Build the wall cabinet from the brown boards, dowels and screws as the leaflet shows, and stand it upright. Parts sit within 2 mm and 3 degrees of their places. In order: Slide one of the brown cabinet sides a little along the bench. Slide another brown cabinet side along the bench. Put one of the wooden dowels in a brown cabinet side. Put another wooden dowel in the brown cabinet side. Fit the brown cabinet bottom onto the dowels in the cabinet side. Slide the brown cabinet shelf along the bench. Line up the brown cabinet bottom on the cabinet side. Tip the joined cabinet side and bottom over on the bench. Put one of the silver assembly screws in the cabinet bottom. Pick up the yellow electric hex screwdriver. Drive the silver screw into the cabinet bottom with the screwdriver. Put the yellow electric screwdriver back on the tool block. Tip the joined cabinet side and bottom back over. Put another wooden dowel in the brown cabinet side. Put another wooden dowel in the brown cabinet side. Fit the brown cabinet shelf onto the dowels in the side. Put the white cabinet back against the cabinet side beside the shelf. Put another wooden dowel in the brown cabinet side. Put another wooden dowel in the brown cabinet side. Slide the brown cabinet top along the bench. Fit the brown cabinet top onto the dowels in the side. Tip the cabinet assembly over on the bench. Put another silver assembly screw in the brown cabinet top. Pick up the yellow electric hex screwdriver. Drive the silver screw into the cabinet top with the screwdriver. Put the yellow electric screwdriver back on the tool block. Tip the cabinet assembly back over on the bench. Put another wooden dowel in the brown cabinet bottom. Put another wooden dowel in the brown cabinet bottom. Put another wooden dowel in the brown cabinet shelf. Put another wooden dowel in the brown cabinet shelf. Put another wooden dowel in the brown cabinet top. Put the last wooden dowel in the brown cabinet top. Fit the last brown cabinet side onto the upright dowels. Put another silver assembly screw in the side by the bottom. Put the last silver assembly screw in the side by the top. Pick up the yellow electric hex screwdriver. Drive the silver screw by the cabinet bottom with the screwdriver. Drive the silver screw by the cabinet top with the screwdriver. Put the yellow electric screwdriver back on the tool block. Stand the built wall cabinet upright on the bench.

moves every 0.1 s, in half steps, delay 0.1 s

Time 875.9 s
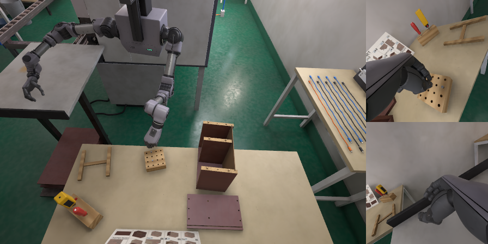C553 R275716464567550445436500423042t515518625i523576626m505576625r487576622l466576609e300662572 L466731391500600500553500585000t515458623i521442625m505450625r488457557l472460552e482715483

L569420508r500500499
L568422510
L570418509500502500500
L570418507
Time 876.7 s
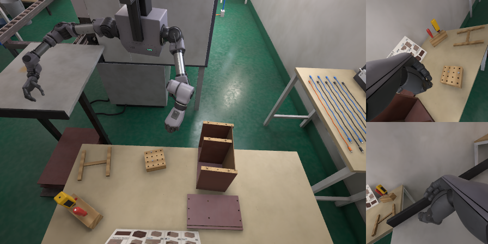C553 R275716464567550445436500423042t515518625i523576626m505576625r487576622l466576609e300662572 L496696394501600500555500584000t515458623i521443625m505450624r488457556l472460551e512703472

L585440511502502501500
L593448513
L596462513500502500500
L599470513
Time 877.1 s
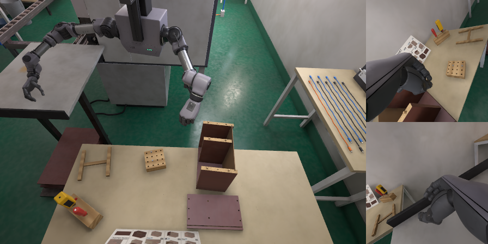C553 R275716464567550445436500423042t515518625i523576626m505576625r487576622l466576609e300662572 L516685397500600500556500583000t515458623i521443625m505450624r488457557l472460552e533693474

L602482512499502502500
L606494513t501494498i499506498m500501500
L608502515500502500500t502493498i499507498l500500499
L606508513t502492498
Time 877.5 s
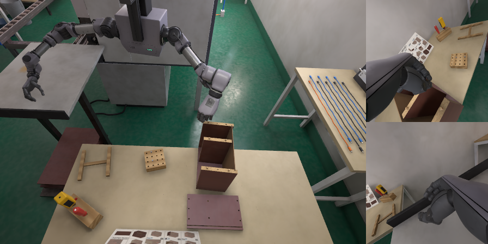C553 R275716464567550445436500423042t515518625i523576626m505576625r487576622l466576609e300662572 L538683400500600500557500582000t515458623i521443625m505451624r488457557l472460552e551683483

L603510514500502500500r500500499
L603514514500502500500
L596518513i499508497
L586522509500502500500
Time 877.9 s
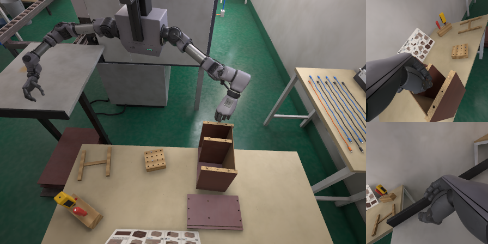C553 R275716464567550445436500423042t515518625i523576626m505576625r487576622l466576609e300662572 L560686402500600500558500581000t516457624i521443626m505450624r488457556l472460551e561675490

L550526506
L519526503
L502518501t501494498i499506498
Lt501495498m500499500
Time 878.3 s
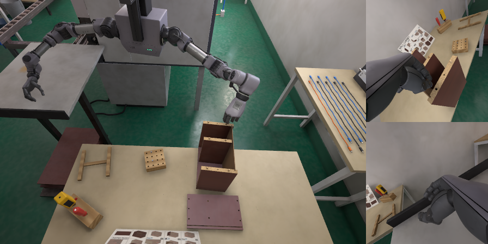C553 R275716464567550445436500423042t515518625i523576626m505576625r487576622l466576609e300662572 L567691403499600500559500581000t515457624i521443625m505451624r488457556l472460551e562675492

Lm500499501r500500501
L500500500l500500501
hold
hold
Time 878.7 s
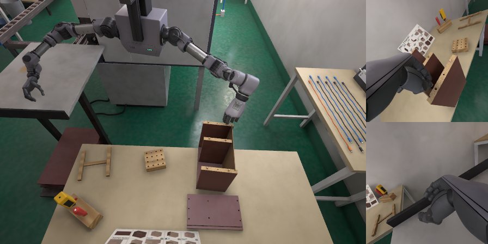C553 R275716464567550445436500423042t515518625i523576626m505576625r487576622l466576609e300662572 L567691403500600500559500581000t515458624i521443625m505450625r488457557l472460552e563675492

L506508508499500504500
L511516517498500509500
L511518515499500507500
L503514505
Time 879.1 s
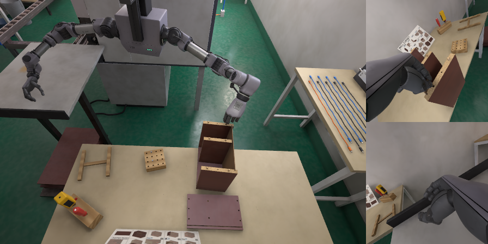C553 R275716464567550445436500423042t515518625i523576626m505576625r487576622l466576609e300662572 L569694405496600500559503581000t515458624i521443625m505450625r488457557l472460552e566673497

L498510499
L498508499
hold
hold
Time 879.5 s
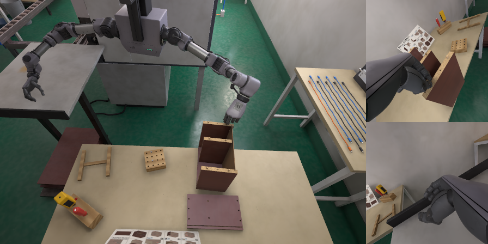C553 R275716464567550445436500423042t515518625i523576626m505576625r487576622l466576609e300662572 L569695405495600500559503581000t515458624i521443625m505450625r488457557l472460552e566673497

Lt501493498
Lt501492497m500500499l500500499
Lt501491497i500506498
Lr500500499
L498504499
L498508499m500500501
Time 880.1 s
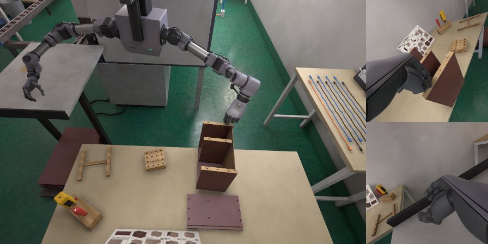C553 R275716464567550445436500423042t515518625i523576626m505576625r487576622l466576609e300662572 L569695405495600500559503581000t515458624i521444625m505451624r488457556l472460551e566673497

L497510500t501494498i500505498
Lt500498499i500502499m500499500
L498504499t500501500i500499500
L498502499
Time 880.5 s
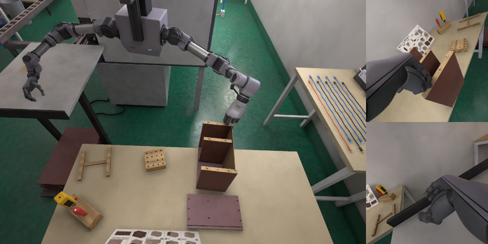C553 R275716464567550445436500423042t515518625i523576626m505576625r487576622l466576609e300662572 L569696405495600500559503581000t515459624i521443625m505451623r488457556l472460551e566673498

Li500499501m500498501
L499498502t500501500i500499500m500497501
L499496502t500503500i500497500m500494501
L497488500t500508500i501493499m500487501r500501503l500501502
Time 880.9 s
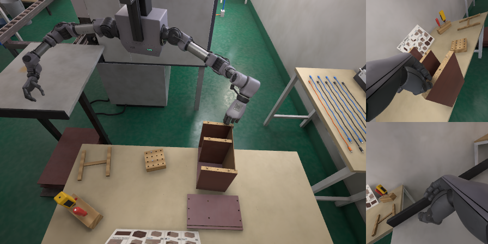C553 R275716464567550445436500423042t515518625i523576626m505576625r487576622l466576609e300662572 L569696405495600500559503581001t515461624i522441626m505449624r488457556l472460551e566673498

L497480497i501492499m500485501r500501505l500501504
L492480488500500497500i500496500m500487501r500501505l501502505
L488486480501500493500i500501501m500497501r500501506l500501505
L487496481501500493500t500501500m500502500r500501505l500501504
